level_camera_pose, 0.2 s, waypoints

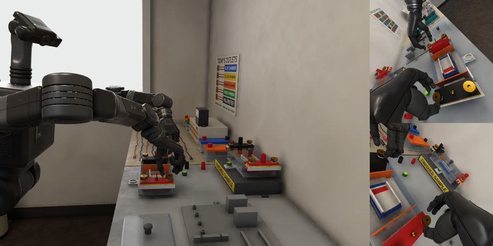R -45 344 893, 0 100 -1, 86 1 51, 33, tips 14 22 124, 23 70 125, 6 71 125, -10 40 66, -22 39 59. L -74 344 1137, 0 100 0, -35 0 94, 33, tips 15 -23 124, 23 -71 125, 6 -71 125, -10 -40 66, -22 -40 59. Base. Camera 442, 0 19 98, 100 -3 0
R489586473500600499586501551033t500500500i500500500m500500500r500500500l500500500 L481586534500600500465500594033t500500500i500500500m500500500r500500500l500500500 B500500500

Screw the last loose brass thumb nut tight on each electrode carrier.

R489586473500600500564500577034t500499500r500500501 L481586534500600501440500580033
